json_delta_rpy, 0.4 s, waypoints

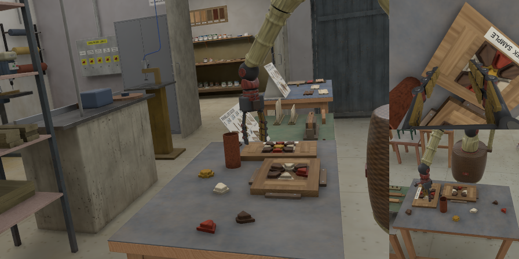R 629 -247 74, -1 1 -100, -72 -70 0, 63. Base. Camera 171 1156 469, 45 -86 -22, -89 -44 -11

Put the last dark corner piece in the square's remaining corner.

{"arm": {"position": {"x": 120.0, "y": -103.7, "z": -10.4}, "rotation": {"roll": -0.2, "pitch": -1.0, "yaw": -4.1}}}
